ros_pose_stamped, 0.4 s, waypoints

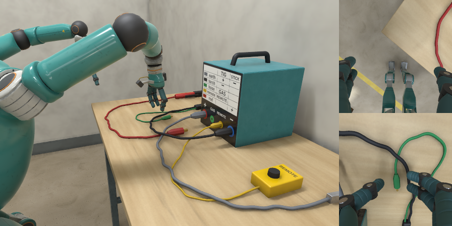R 534 -341 75, 14 0 -99, 43 90 6, 37, tips 0 -28 145, 12 27 146, -12 27 146. L 508 62 140, 0 0 -100, 0 -100 0, 126, tips 0 75 145, 12 -74 147, -12 -74 147. Base. Camera -274 -884 410, 80 49 -35, 52 -86 0
right_pose: {position: {x: 0.5342, y: -0.3407, z: 0.0754}, orientation: {x: 0.223, y: 0.972, z: 0.015, w: 0.069}}
right_gripper: {position: 0.0372}
right_thumb: {thumb_x: 0.0000, thumb_y: -0.0277, thumb_z: 0.1451}
right_index: {index_x: 0.0115, index_y: 0.0266, index_z: 0.1465}
right_middle: {middle_x: -0.0115, middle_y: 0.0266, middle_z: 0.1465}
left_pose: {position: {x: 0.5076, y: 0.0620, z: 0.1395}, orientation: {x: -1.000, y: 0.000, z: 0.000, w: 0.000}}
left_gripper: {position: 0.1261}
left_thumb: {thumb_x: 0.0000, thumb_y: 0.0751, thumb_z: 0.1454}
left_index: {index_x: 0.0115, index_y: -0.0740, index_z: 0.1466}
left_middle: {middle_x: -0.0115, middle_y: -0.0740, middle_z: 0.1466}
base: {forward: 0.0000, left: 0.0000, turn_left: 0.000}

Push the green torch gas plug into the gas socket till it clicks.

right_pose: {position: {x: 0.5356, y: -0.3355, z: 0.0755}, orientation: {x: 0.223, y: 0.972, z: 0.017, w: 0.069}}
right_gripper: {position: 0.0371}
right_thumb: {thumb_x: 0.0000, thumb_y: -0.0275, thumb_z: 0.1452}
right_index: {index_x: 0.0115, index_y: 0.0263, index_z: 0.1466}
right_middle: {middle_x: -0.0115, middle_y: 0.0265, middle_z: 0.1464}
left_pose: {position: {x: 0.5075, y: 0.0619, z: 0.1396}, orientation: {x: -1.000, y: 0.000, z: 0.000, w: 0.000}}
